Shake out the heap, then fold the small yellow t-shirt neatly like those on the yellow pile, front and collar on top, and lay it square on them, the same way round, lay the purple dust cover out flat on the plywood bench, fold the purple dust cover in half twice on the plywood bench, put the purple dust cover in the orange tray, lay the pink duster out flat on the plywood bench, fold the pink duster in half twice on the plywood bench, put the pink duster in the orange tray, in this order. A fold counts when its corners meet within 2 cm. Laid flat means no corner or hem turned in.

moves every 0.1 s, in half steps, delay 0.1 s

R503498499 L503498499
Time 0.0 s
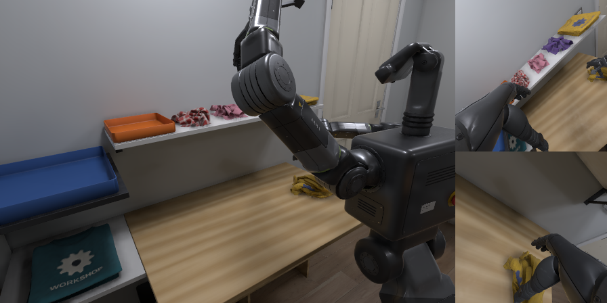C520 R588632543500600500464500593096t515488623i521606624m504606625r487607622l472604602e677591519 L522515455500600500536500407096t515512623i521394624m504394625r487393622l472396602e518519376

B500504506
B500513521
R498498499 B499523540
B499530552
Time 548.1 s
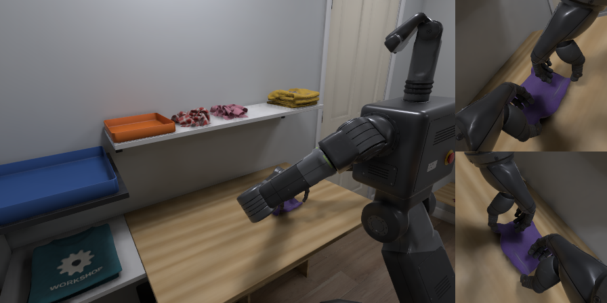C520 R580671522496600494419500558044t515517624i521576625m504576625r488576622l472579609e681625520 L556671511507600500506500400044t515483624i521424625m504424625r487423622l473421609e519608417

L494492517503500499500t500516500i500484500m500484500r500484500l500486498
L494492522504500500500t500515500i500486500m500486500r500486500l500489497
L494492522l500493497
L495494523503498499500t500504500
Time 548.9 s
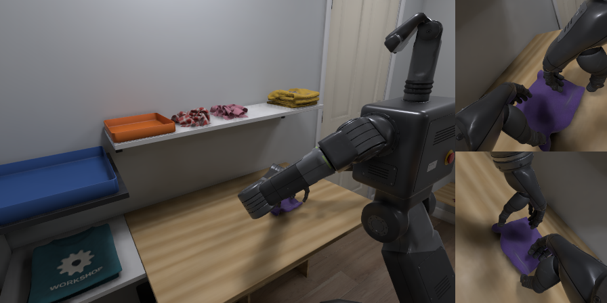C520 R580671522496600494419500558044t515517624i521576625m504576625r488576622l472579609e681625520 L553669520506600504507503400082t515502624i521405625m504405625r487405622l472404607e520609422

L497508517e502498515
L500510507
L500516500
L501522498
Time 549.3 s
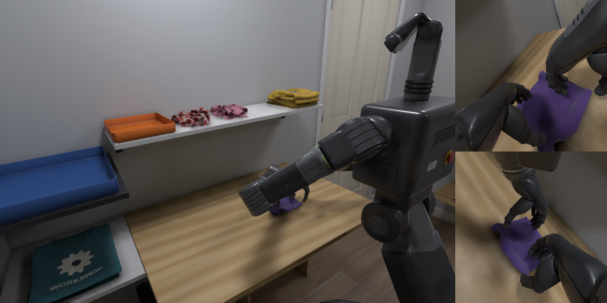C520 R580671522496600494419500558044t515517624i521576625m504576625r488576622l472579609e681625520 L552671523506600504507503400082t515502624i521405625m504405625r487405622l472403606e520609426

L501522498
L503516499
L503506499
hold
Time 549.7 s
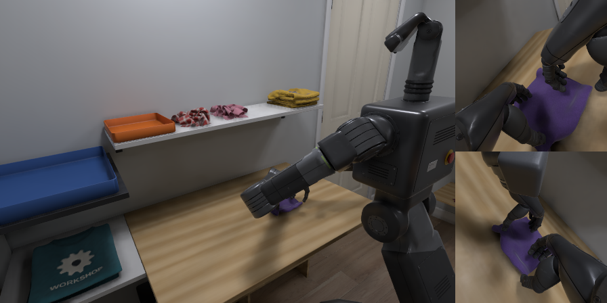C520 R580671522496600494419500558044t515517624i521576625m504576625r488576622l472579609e681625520 L552676523506600504507504400082t515502624i521405625m504405625r487405622l472403606e522611426

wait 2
L500502504
L498508508
L500510507
L502512501t501500500
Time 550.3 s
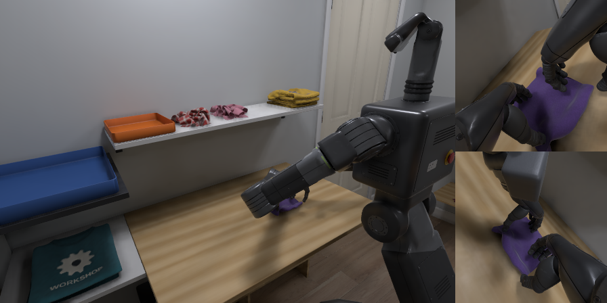C520 R580671522496600494419500558044t515517624i521576625m504576625r488576622l472579609e681625520 L552677524506600504507503400082t515502624i521405625m504405625r487405622l472403606e522611427

L501512498
L501512498
hold
L502506497
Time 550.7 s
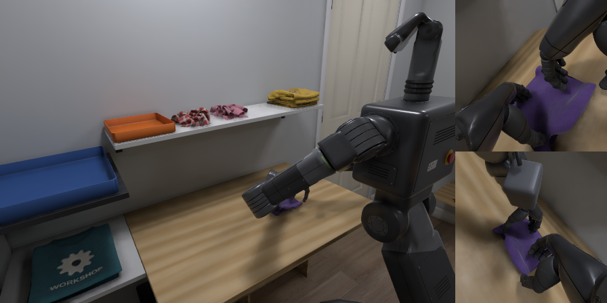C520 R580671522496600494419500558044t515517624i521576625m504576625r488576622l472579609e681625520 L552678525506600504507504400082t515502624i521405625m504405625r487405622l472403606e523612427

hold
L502504497t501499500
hold
Lt501501500i500498500m500497500r500497500l500498499
L501504498
L502504501i500498500
L501504503t501503500i500497500m500497500r500497500l500497499
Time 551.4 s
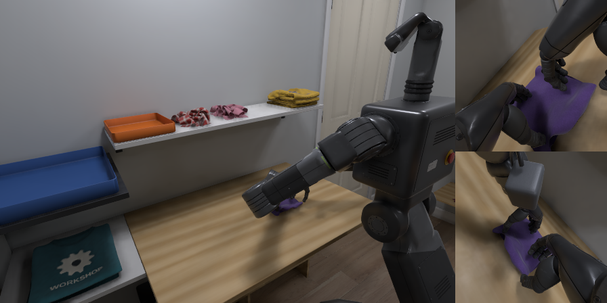C520 R580671522496600494419500558044t515517624i521576625m504576625r488576622l472579609e681625520 L552679525506600503507503400085t515503624i521403625m504403625r487403622l472403606e523612427

L501504503i500498500m500498500r500498500l500498499
L501504503t501505500i500496500m500496500r500496500l500497498
L502504504t501503500i500499500m500498500r500499500l500499499
Lt501505499i500496500m500495500r500496500l500497498
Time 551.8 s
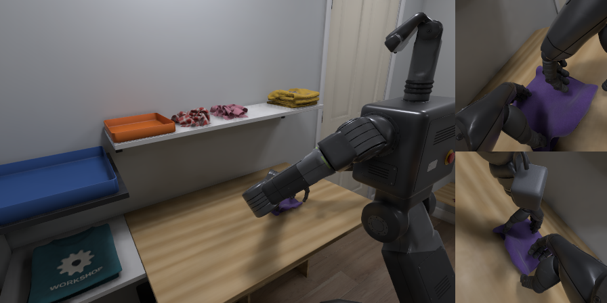C520 R580671522496600494419500558044t515517624i521576625m504576625r488576622l472579609e681625520 L552679526506600503507503400091t515507624i521400625m504401625r487400622l472401605e523612428

L502504501i500498500
L501502503t501506498i500496499m501493500r500495500l500496498
L501502503t501505498m501493500
Lm501494499
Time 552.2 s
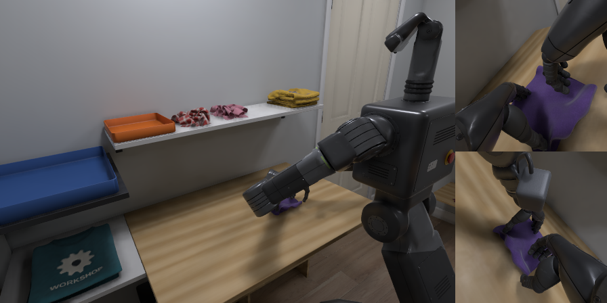C520 R580671522496600494419500558044t515517624i521576625m504576625r488576622l472579609e681625520 L552679527506600503507503400096t515511623i521396625m504397626r487395622l472397603e524612429

L501504498l500500501
Lt501500499m500498499
Lt502499500m499499500
Lt502497501m499500500
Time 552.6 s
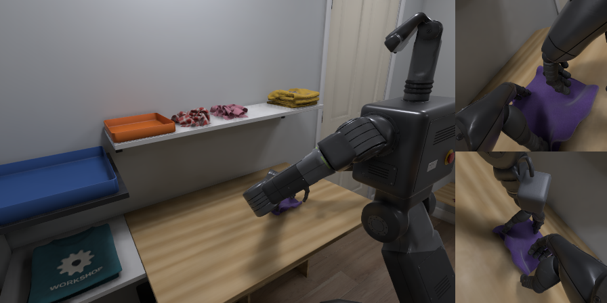C520 R580671522496600494419500558044t515517624i521576625m504576625r488576622l472579609e681625520 L552679527506600504507503400096t515514622i521397625m505392625r487393622l472396603e524612429

Lt504496501
Lt502495501m499501500
hold
Lm500502500
